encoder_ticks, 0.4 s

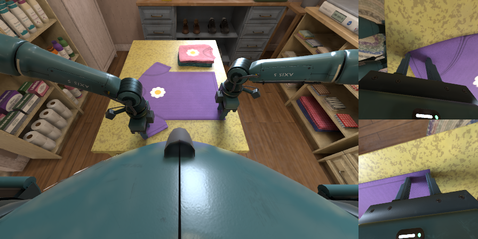R joints 92 40 -114 101 -93 67 -29, 452 -183 816, 1 1 -100, -100 0 -1, 40. L joints 102 33 -128 118 -96 58 -7, 361 133 814, 0 0 -100, 100 -1 0, 40. Torso joints 365. Base. Head 0 56. Camera 100 0 1281, 56 0 -83, 0 -100 0
3097,2506,747,3197,987,2806,1716,40,3205,2419,597,3393,956,2710,1970,40,365,0,0,2048,2049,2686

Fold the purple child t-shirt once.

3093,2505,746,3194,985,2803,1715,40,3189,2426,611,3391,948,2722,1968,40,365,0,0,2048,2049,2686
